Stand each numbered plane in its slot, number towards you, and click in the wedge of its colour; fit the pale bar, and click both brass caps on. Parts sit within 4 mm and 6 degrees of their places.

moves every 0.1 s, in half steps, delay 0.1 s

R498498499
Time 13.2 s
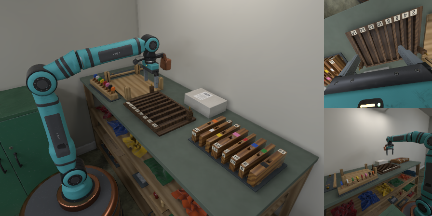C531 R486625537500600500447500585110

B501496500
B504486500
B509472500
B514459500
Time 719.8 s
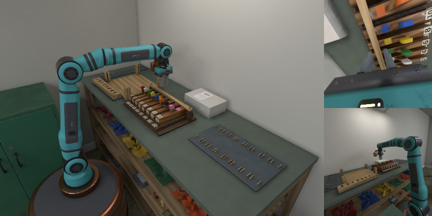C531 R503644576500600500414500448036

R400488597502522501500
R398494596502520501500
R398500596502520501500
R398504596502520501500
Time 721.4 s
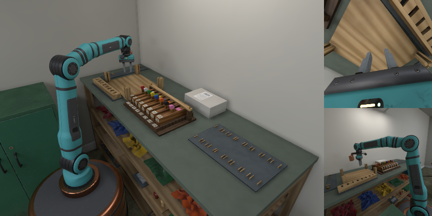C531 R433647645500600500400500498036

R400510597500522500500
R400510597502522501500
R400510597502520501500
R400512597502520501500
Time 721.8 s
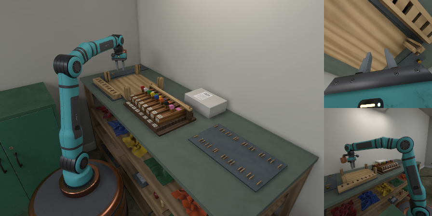C531 R416649663501600499401501511036

R401514595502520501500
R401518595502522501500
R403520596501522503500
R403524596501520503500
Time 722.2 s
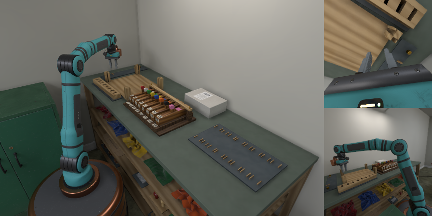C531 R398652680501600500403501524036

R404530594500520500500
R406540588500520500500
R413554582500518500500
R431560566502514501500
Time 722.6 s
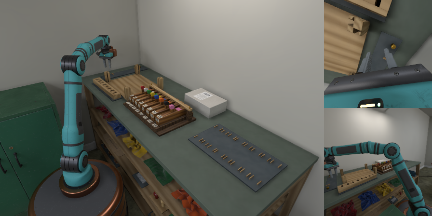C531 R381658697501600500407501536036

R456556542502510501500
R479538519
R494518504
hold
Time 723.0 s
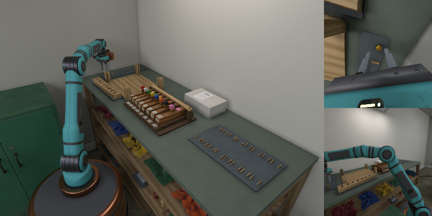C531 R372668706500600500410501543036

hold
hold
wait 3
R503498499
hold
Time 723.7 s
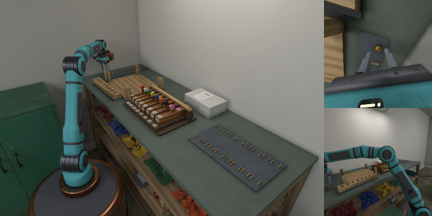C531 R372669707500600500410500543036

hold
hold
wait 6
R501518498
R500540500
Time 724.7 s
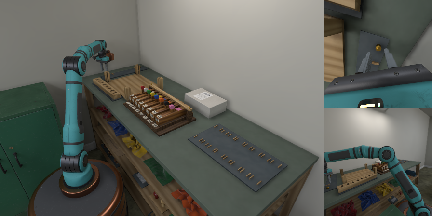C531 R372669707500600500410500543036

R499552502
R497548501
R499536497
R499526497
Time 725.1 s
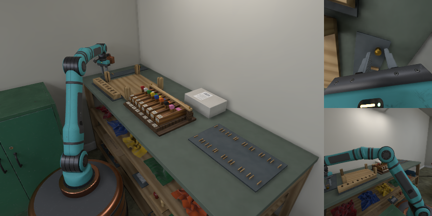C531 R372677707500600500410500543036

R501514498
hold
R501500498
R501498498500500500464
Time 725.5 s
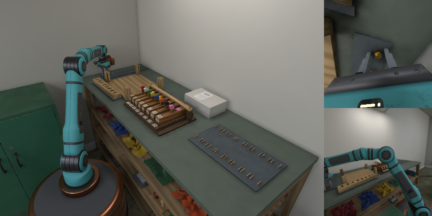C531 R372680707500600500410500543036

hold
hold
hold
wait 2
R499482497
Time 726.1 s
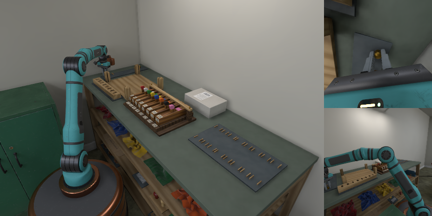C531 R372681707500600500410500543019

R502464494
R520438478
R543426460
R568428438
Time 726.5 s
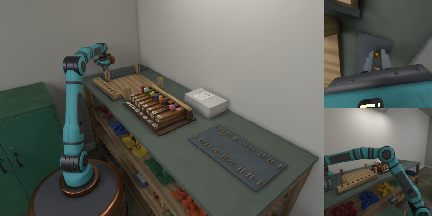C531 R374674705500600500410500543019

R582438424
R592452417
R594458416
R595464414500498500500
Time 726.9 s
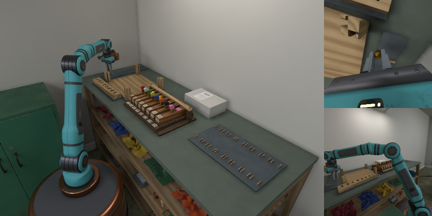C531 R388664693500600500410500543019

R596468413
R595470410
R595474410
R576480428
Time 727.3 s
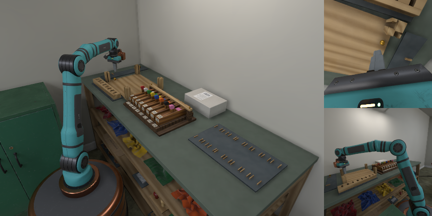C531 R405659678499600500409499542000

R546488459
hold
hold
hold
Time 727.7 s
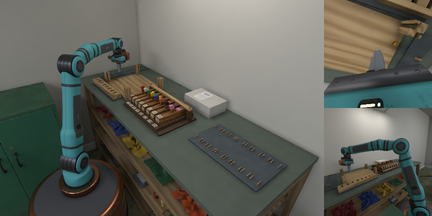C531 R413657671499600500409499542000

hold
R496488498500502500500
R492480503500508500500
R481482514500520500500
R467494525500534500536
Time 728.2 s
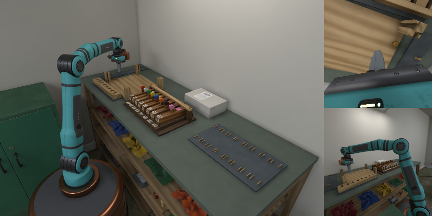C531 R413656671500600500410500543000

R453518539500550500500
R444536546500560500500
R444552544501558498500
R452556536501550498500
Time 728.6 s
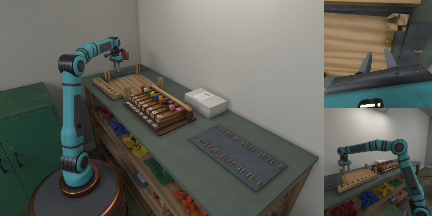C531 R406658677500600500425500566036

R468546523500534500500
R482534512500518500500
R494520504
hold
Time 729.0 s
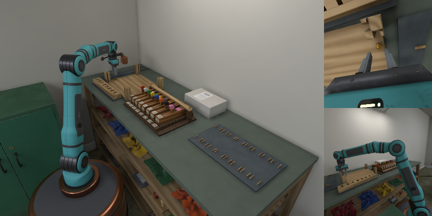C531 R400667682500600500443500582036

R499500497502500501500
hold
hold
hold
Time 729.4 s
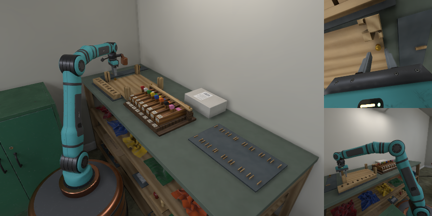C531 R399668682500600500443500582036

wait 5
R498520499
R498540499498500499500
R497554501
R500548500
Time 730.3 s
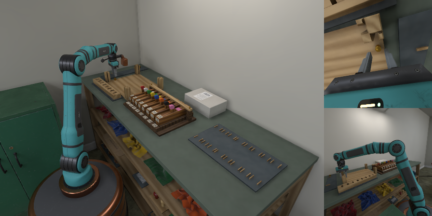C531 R399671682500600500443500582036

R499536497
R499524497
R499514497
hold
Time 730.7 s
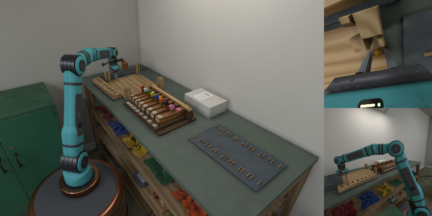C531 R399679683500600499443501582036

hold
R498496499500500500464
hold
R498498499
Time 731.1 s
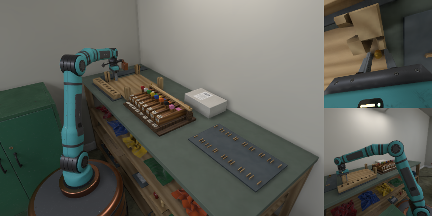C531 R399680683500600499443501582024

hold
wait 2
R499482497
R502464494
R519438480
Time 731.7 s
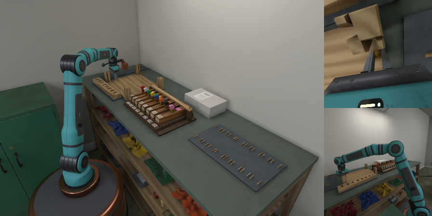C531 R399679683500600499443501582019

R541424461
R564422442
R578432429
R588446420
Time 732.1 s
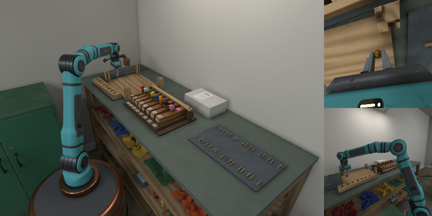C531 R407667676500600500443500582019

R592456417
R593460416
R593464414
R593468414501500498500
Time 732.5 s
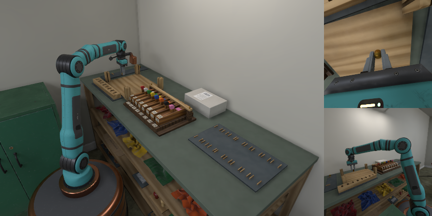C531 R423659662500600500443500582019

R593470414
R593472414
R594472412500498500500
R596476413
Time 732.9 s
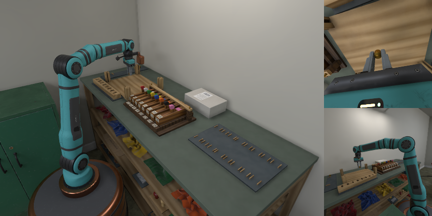C531 R440654647500600500443500582019

R596476413
R594478412
R594478412
R594480412
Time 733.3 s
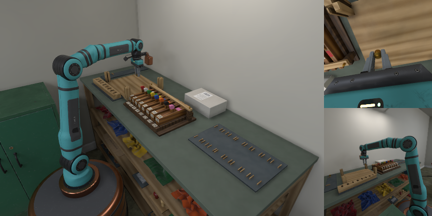C531 R457651631499600501442499582019

R595482414
R593488416
R586494419
R567504435
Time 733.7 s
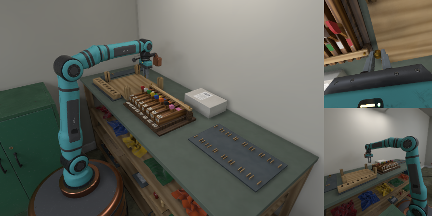C531 R474648617499600501442499582019

R545510456
R520510478
hold
hold
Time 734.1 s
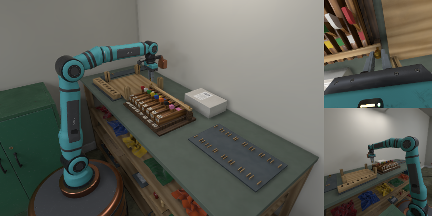C531 R482650609500600500442500582019

hold
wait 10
R498512499
R498524499
R498528499
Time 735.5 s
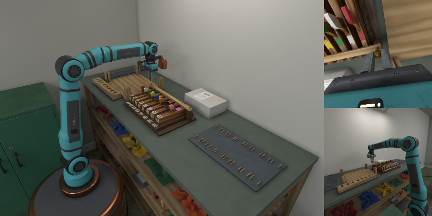C531 R482652609500600500442500582019

R499518497
R499512497
R499510497
R498510499
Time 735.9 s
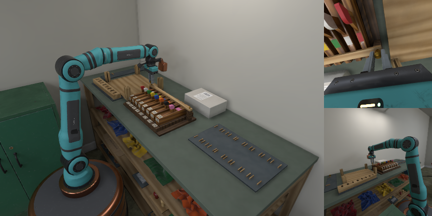C531 R482656609500600500442500582019

R498510499
R496512498
R496508498
hold
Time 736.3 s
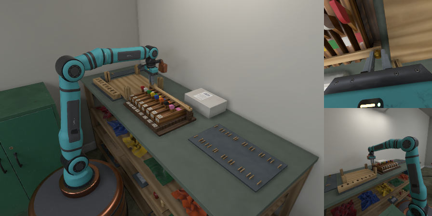C531 R483658609500600500442500582019

R496500498
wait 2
R496498498500498500510
R496498498500498500507
hold
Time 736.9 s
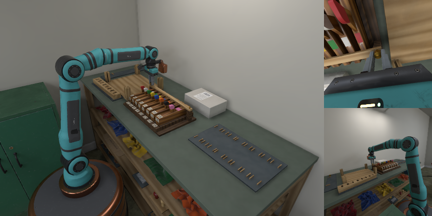C531 R483658609500600500442500582024

hold
R499490497
R499478497
R497468497
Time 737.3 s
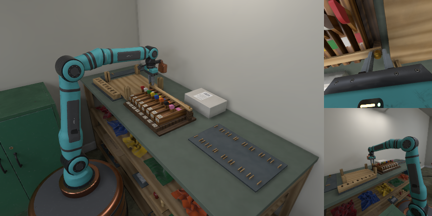C531 R482658609500600500442500581026

R496462498
R496468498
hold
hold
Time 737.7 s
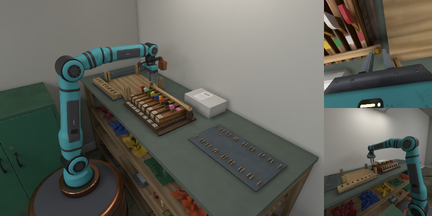C531 R482653609500600500442500581026

hold
R499496497500500500474
hold
hold
hold
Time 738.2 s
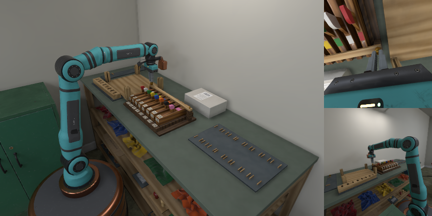C531 R482652609500600500442500581000

R498502499
R498512499
R498520499
R496524498
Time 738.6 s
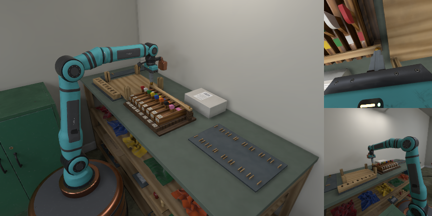C531 R482654609500600500442500581000

R496526498
R498532499
R498532499
hold
hold
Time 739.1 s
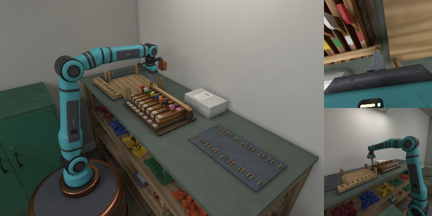C531 R482654609501600501442500581000

R498516499
R498496499
R497466501
R495438507503500499536
R488428534504498495500
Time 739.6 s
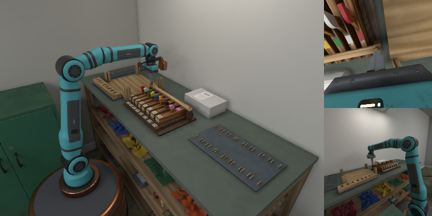C531 R482652610500600500442500581000

R480442568505494493500
R473468604507490490500
R469484624509488489500
R466494631512486488500
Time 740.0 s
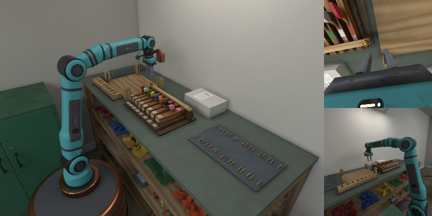C531 R479643623504600503438500579036

R465498633511486489500
R467504634511486489500
R467506634512488488500
R465510633512488488500
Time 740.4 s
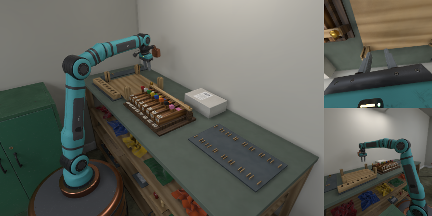C531 R474643646510599509432500573036

R465510633514488488500
R467512634513486490500
R467512634513486490500
R467512634513486490500
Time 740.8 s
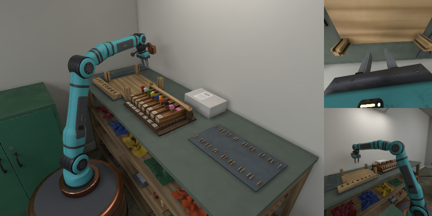C531 R468645670516597517427500568036

R464512635514488488500
R465512633514488488500
R465512633513486490500
R465512633515486491500
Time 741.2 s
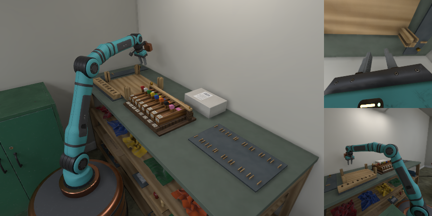C531 R463648691520595525422500563036

R467512634515486491500
R464512635515488491500
R464512635515486491500
R465514633515486491500
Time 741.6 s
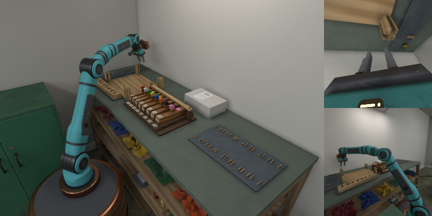C531 R456651718523591535417500555036

R465516633515486491500
R466522631514488493500
R465532628514488493500
R468546621514488493500
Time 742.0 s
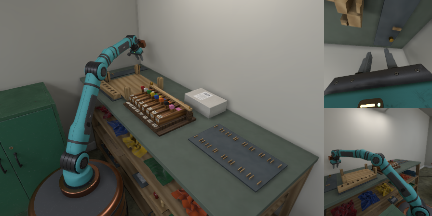C531 R450655742524587544412500548036

R471554605513490495500
R479556574510492496500
R487548540
R495526513
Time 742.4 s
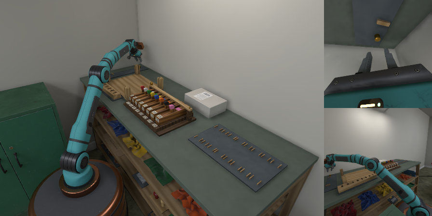C531 R446665760524583550410500543036

hold
hold
hold
hold
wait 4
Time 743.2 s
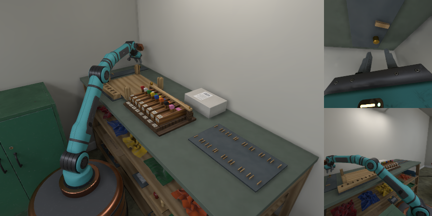C531 R446667761524582551410500543036

hold
R499520502
R500540504
R502554505
R501546503
R499534497
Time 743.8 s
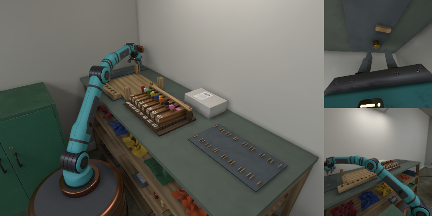C531 R446673762524582551410500543036

R497524497
R497514497
hold
hold
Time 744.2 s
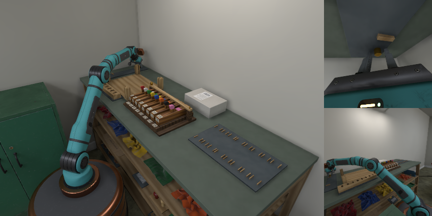C531 R446679761524582551410500543036

R499496497498500499464
hold
hold
hold
